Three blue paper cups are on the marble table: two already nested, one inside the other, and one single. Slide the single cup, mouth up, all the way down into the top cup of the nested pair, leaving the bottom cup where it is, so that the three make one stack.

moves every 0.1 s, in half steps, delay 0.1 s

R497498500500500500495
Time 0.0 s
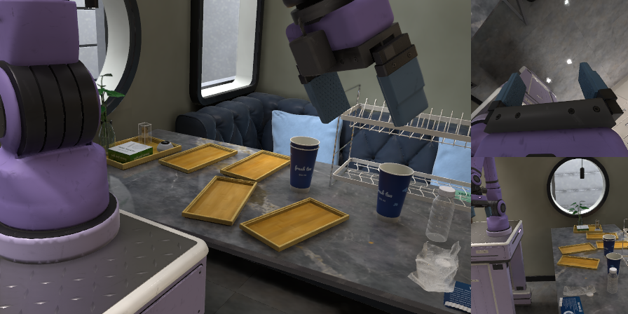C520 R538528362548588501545476414094e440423403

R500500506500498500500
R505502514500496500496
R512506532500492500500
R519512552501488501495
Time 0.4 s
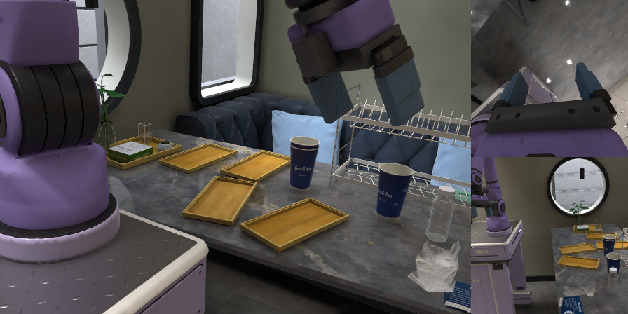C520 R539528364548588502547476415085e441423403

R530518573503484500500
R537520587503480500495
R539522596503478503500
R541524600503478503496
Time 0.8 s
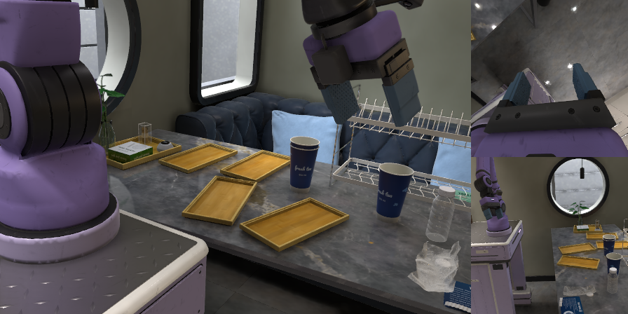C520 R546532381546588509557478421075e444423401

R542524602503480500500
R542524602503482500495
R541524600504482502500
R541524600503482503495e565514483
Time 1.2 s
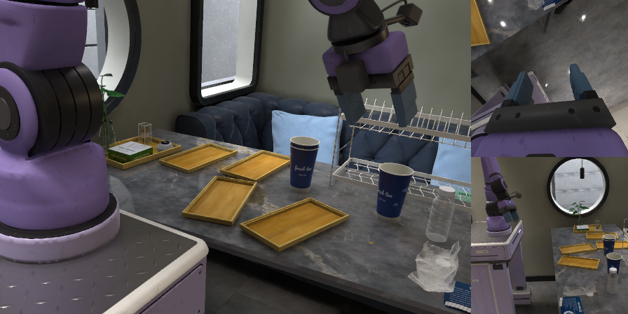C520 R556538403543589517569480430066e455424397

R541524600501482501500
R541524597503484500496
R541528600503486500500
R541528600503486500495
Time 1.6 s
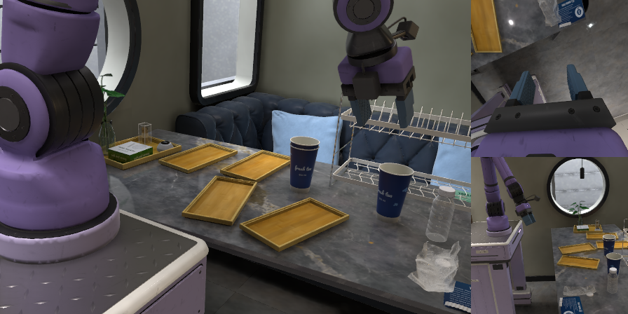C520 R565544425539589523577482439057e469428395

R541526597501486501500
R541526597503488503495
R539528599504490502500
R539528596503490500496e567534537
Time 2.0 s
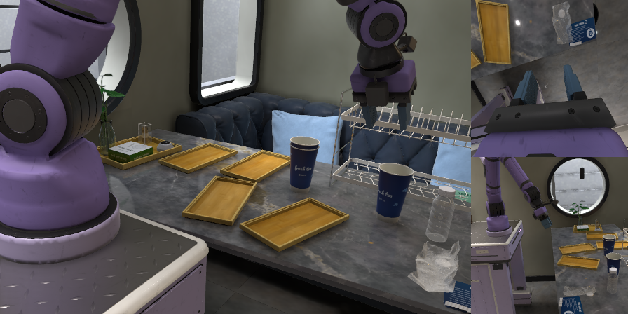C520 R574550444535589528583484446047e485434402

R539528599501490501500e567538542
R539528596501492501495
R540530593503492500500
R539532596504494502495
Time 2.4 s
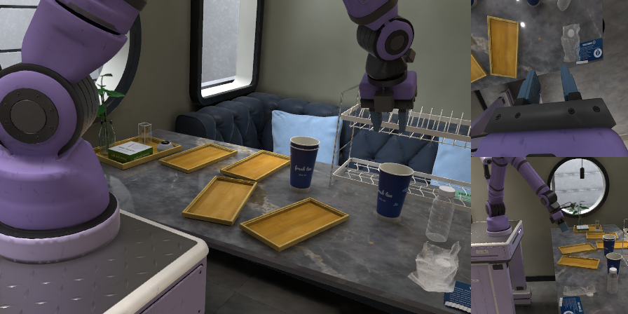C520 R584558468531590531587487452038e499442412

R540532593504496502500
R539534596503496500496
R538536592503496500500
R538538594501496501495e546562561
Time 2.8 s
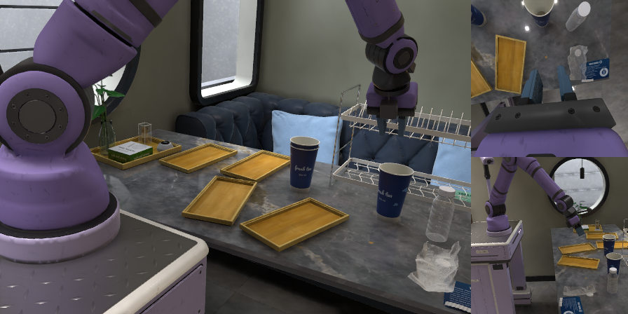C520 R593566489529589535589489455029e511453425

R540540590501498501500
R540544593503498500500
R537546587503500500500
R536550583503502500500
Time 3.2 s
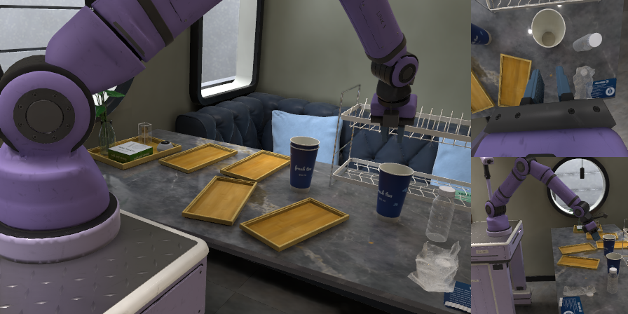C520 R602575509527589536590491457024e521467439

R530554573503502500500
R523554557503502500500
R515544535
R507530517
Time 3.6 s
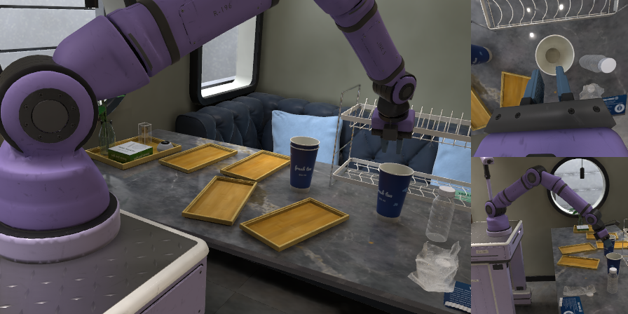C520 R609588524526589537589492455024e526483451

R502514506
hold
hold
hold
hold
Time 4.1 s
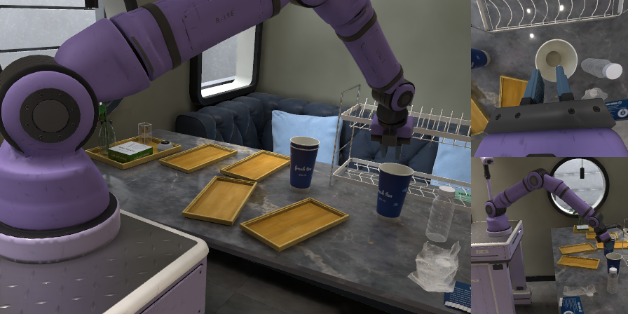C520 R609591526526589537589492455024e528488453

R497496497
R496494496e505500490
Re505500490
hold
hold
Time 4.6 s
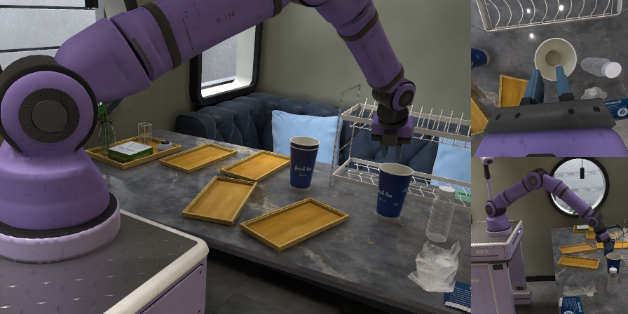C520 R609590525527589537589492455024e528487452

R495502507
R491510514
R486526526
R484536530
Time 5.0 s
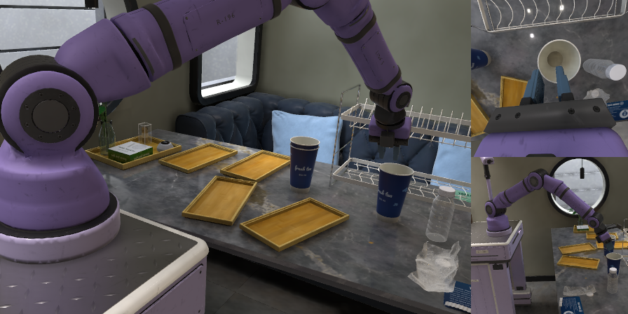C520 R608592527526589537589492455024e528489453

R487540530
R492534521
R496528511
R500520506
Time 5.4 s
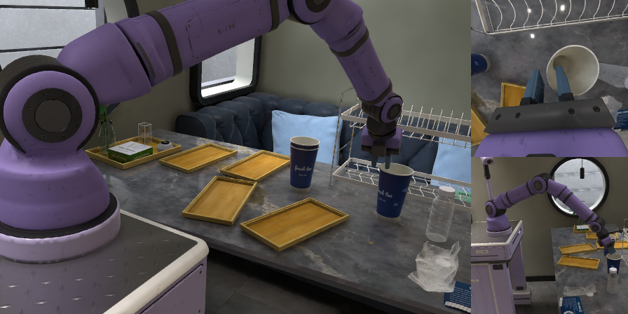C520 R606601533526589537589492455024e528495459

R500508503
hold
hold
R499496499500500500497
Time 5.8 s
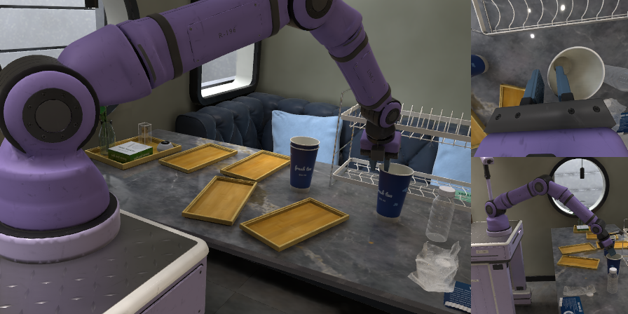C520 R607603533526589537589492455024e529497460

R499496499500500500496
hold
R496498498500500500497
hold
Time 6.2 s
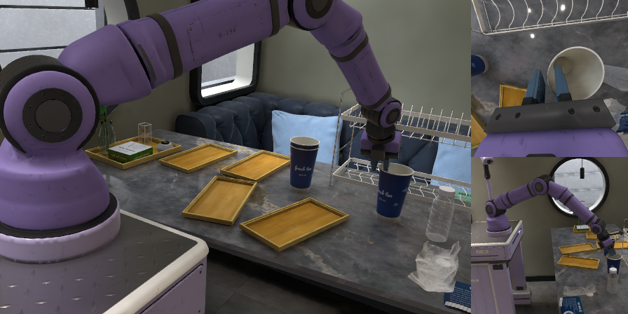C520 R607603533526589537589492455017e529498460

R497496500500500500497
hold
R497496500500500500497
R499498499
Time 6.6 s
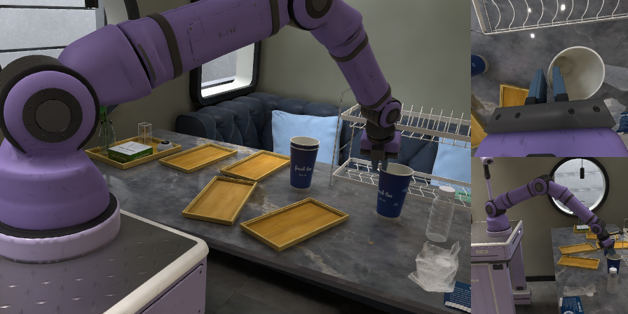C520 R607603533526589537589493455011e529497460

R499498499501500499497
hold
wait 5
R499498501
hold
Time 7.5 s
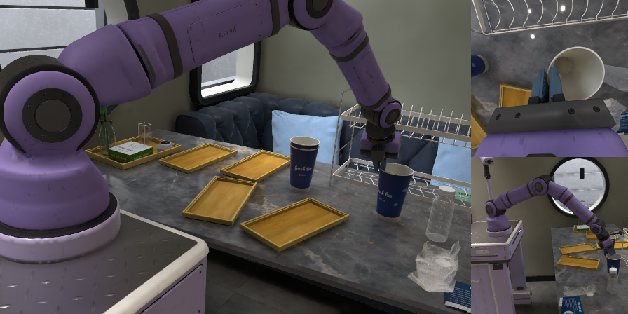C520 R607603533527589538589492455007e529497460

hold
R497498500
hold
R497496500
R497488500
R499474499
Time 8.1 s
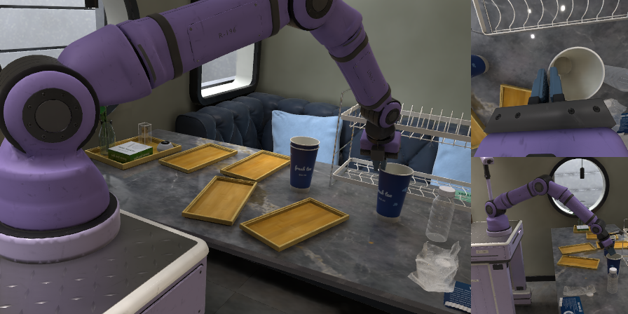C520 R607603534526589538589492455007e529497460

R499452499
R499430499
R497410500
R494396502499496501500
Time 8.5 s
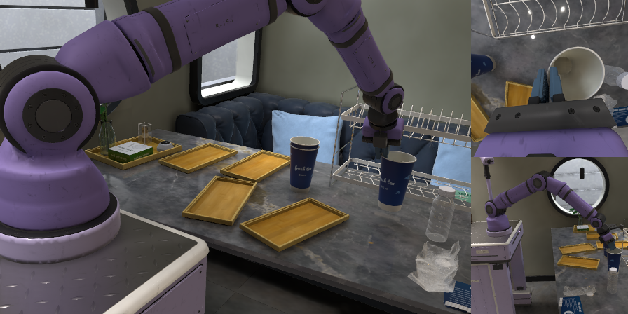C520 R607592533527589538589492455007e527492459

R484390509499492501500e477444483
R472392517500490500500
R454404527500488500500
R435416541500486500500
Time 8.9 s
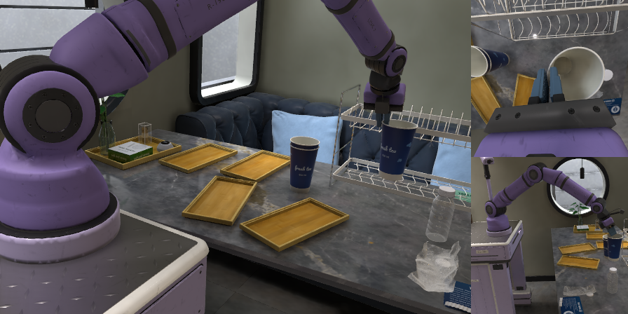C520 R603570536524589539592492460007e521480456

R423436549500486500500
R416450556500486500500
R410468558500486500500
R407478561500486500500e465480520
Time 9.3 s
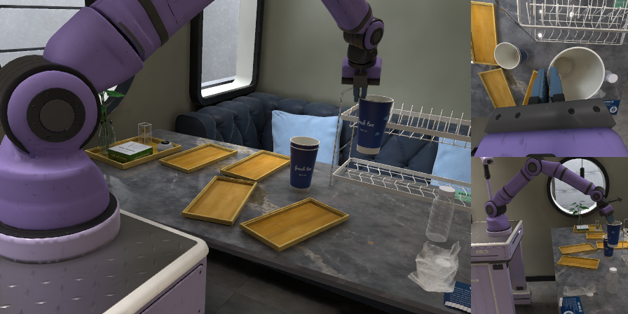C520 R586558547520589541595492470007e512470458

R408490560500488500500
R407492561500488500500
R407496561500486500500
R408498560501486501500
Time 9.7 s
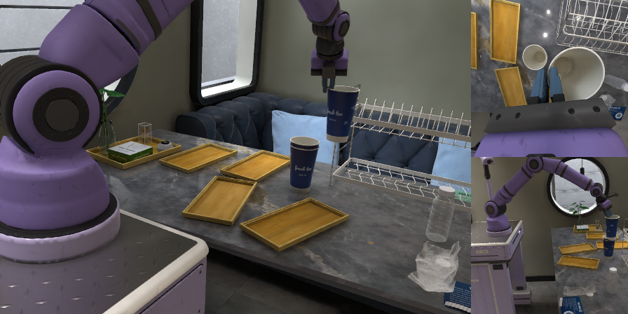C520 R567556561516589543598492479007e504466463

R419500550501488501500
R434498540500490500500e480500520
R456498528e488502513
R474498515500496500500
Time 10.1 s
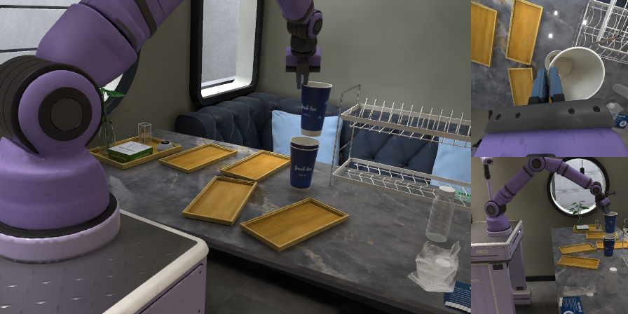C520 R551556571512589544599493488007e497465469

R487498506
hold
hold
R499496499
hold
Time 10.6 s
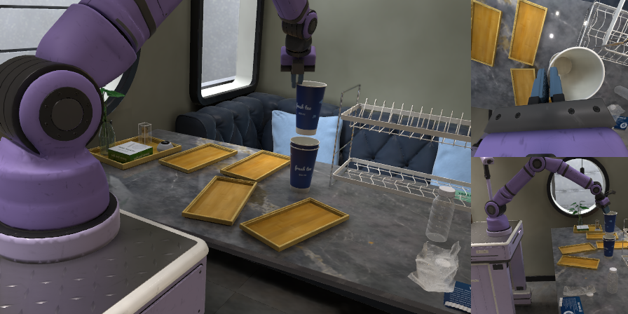C520 R549556573511589544599493489007e496465470

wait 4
R497506497
R497516497
R499534496
R500552497
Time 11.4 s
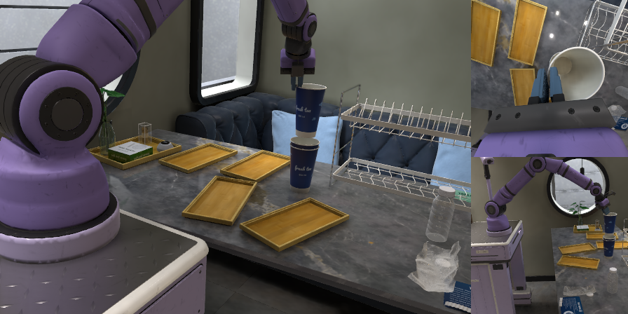C520 R549559573511589544599493489007e497466470

R499574499
R496586498
R497590497501500501500
R497584497
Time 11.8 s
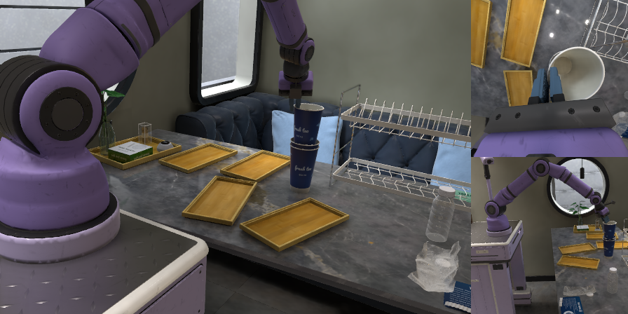C520 R549576573511589544599493489007e500472474

R499572499
R497556500e518536514
R499540499e515528508
R500532497e509522508
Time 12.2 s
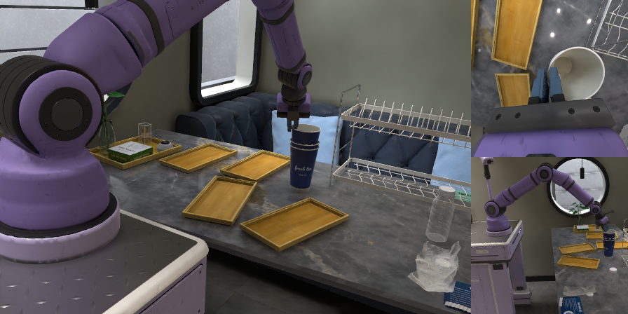C520 R549591573510589545599494489007e504481477

R499524499e507516507
R499518499e505514506
Re503508503
R499500499
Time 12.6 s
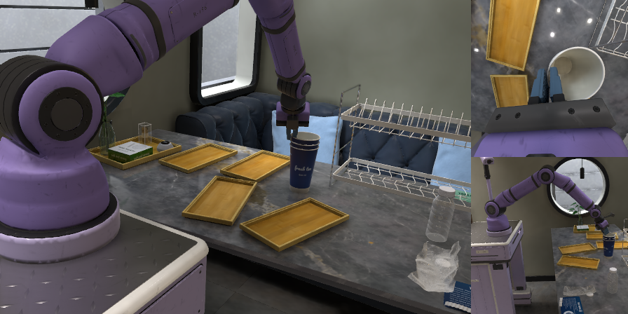C520 R549596573511589545599494489007e506485479

hold
hold
R499498499500500500519
hold
hold
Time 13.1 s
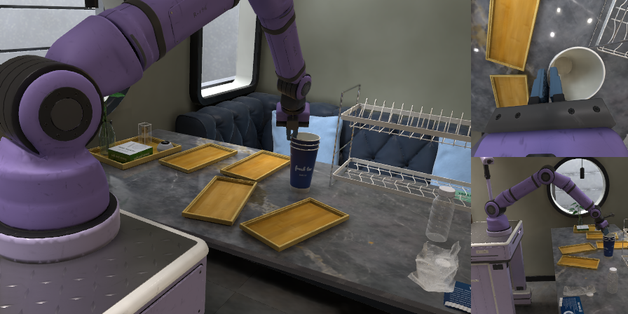C520 R549596572511589545599494489009e506485479

hold
R497490497
R496482496
R496464490
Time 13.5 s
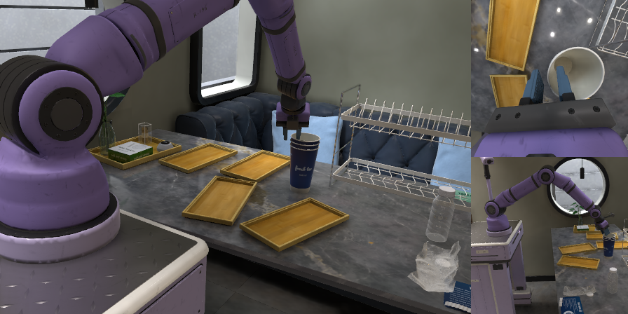C520 R549596572510589545599494489026e506485479

R497444484
R494424476501500499540
R489412467500500500540e481434458
R487410461500500500540e480432453
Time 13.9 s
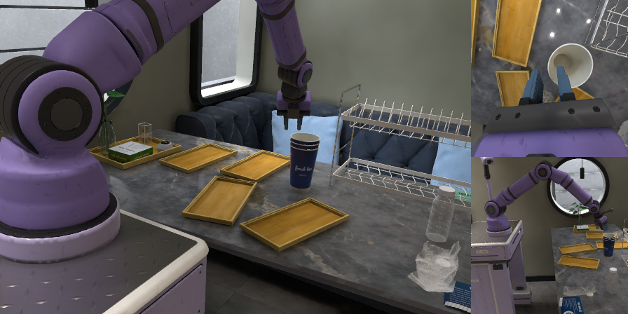C520 R548585569511589545599493489037e503476474

R488420462500500500536e480440456
R491440468e484458466
R494460478e490474477
R495478488e495488488
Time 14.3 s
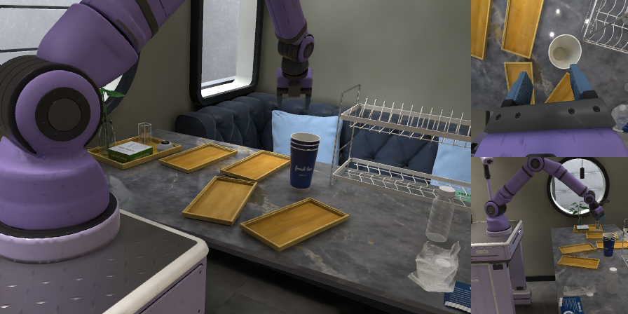C520 R546569562511589545599493489066e499463465

Re497496497
hold
hold
hold
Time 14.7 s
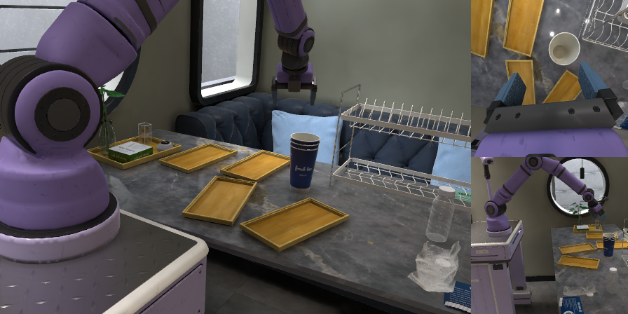C520 R546566560511589545599494489094e498462463

hold
hold
hold
hold
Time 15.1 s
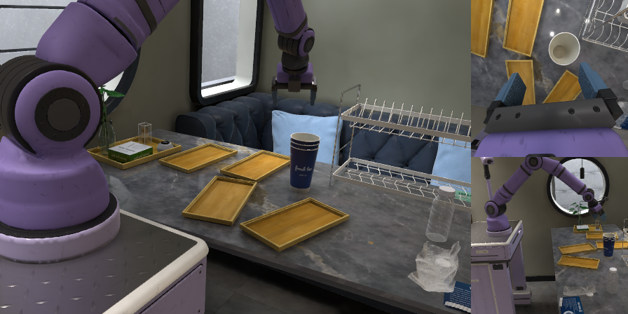C520 R546566560511589545599494489094e498462463

hold
hold
hold
hold
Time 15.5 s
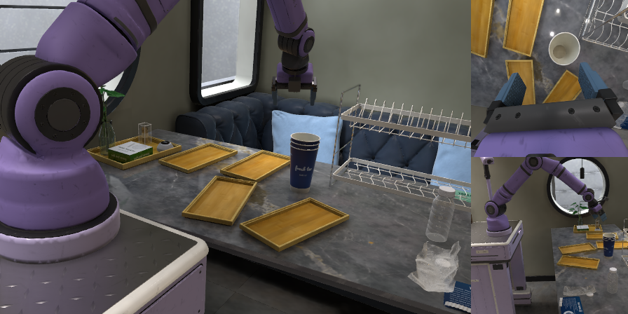C520 R546566560511589545599494489094e498462464

done
